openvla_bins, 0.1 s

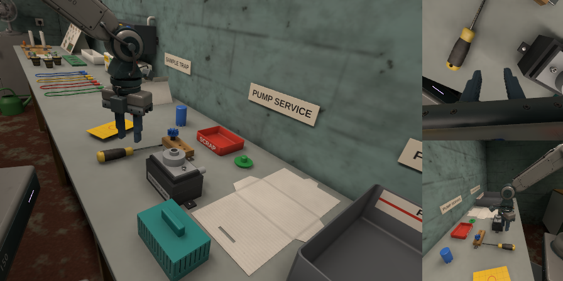R -212 -13 624, -10 88 46, 95 22 -21, 35. Base. Camera 400, 10 -88 -46

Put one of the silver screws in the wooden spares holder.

146 128 121 132 98 113 68 128 128 128
